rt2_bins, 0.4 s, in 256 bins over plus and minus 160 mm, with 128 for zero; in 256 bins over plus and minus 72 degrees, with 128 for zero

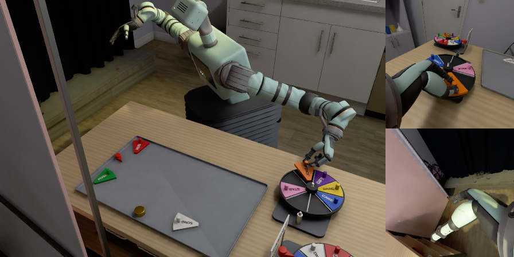R 470 -287 211, 61 68 -42, 58 -74 -34, 81, tips 13 -10 103, 18 89 104, 3 90 105. L 122 703 81, 72 -25 -65, -22 -97 14, 2, tips 13 -28 104, 13 -47 105, 6 -38 53. Base. Camera 824 1358 881, -33 -74 -59, -91 42 -2

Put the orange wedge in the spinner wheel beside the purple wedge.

0 128 128 128 128 128 128 0 128 128 128 128 128 128 128 128 128 129 131 119 129 128 129 255 128 128 128 128 128 128 128 128 128 128 128 128
